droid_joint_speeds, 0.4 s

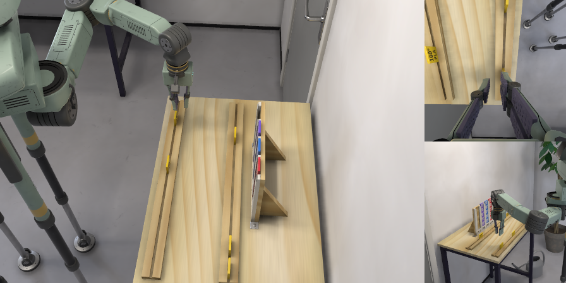R joints -70 99 75 128 74 95 53, 589 29 122, 1 -1 -100, -92 39 -1, 20. Torso joints 618. Base. Camera 368 -939 1156, 20 59 -78, 95 -32 0

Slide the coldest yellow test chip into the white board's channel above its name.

[-0.20, -0.14, 0.20, 0.16, 0.23, -0.09, 0.08, 0.83, 0.000, 0.000, 0.000, 0.000]
